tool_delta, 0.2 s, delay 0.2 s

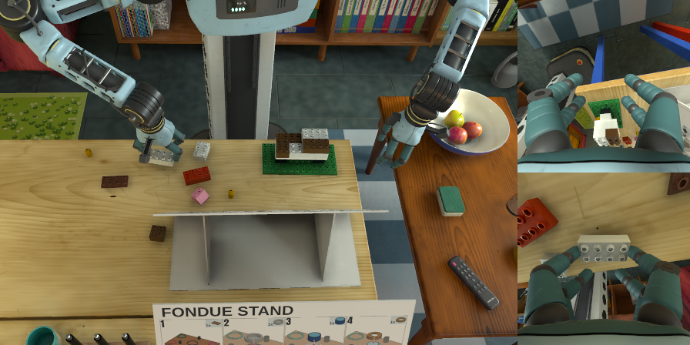R -207 962 719, 4 98 21, -98 0 18, 59, tips 19 -37 131, 19 38 131, -19 25 130, -19 -25 130. L 351 920 696, -20 98 4, -20 0 -98, 55, tips 18 35 131, 19 -36 131, -19 -36 131, -19 35 131. Base. Camera 1001, 3 83 56, 100 -4 0

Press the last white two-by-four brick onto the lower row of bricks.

R474415447488500446485t500508499i500486499m500498500r500502500 L500500500500500500501t500500500i500500500r500500500
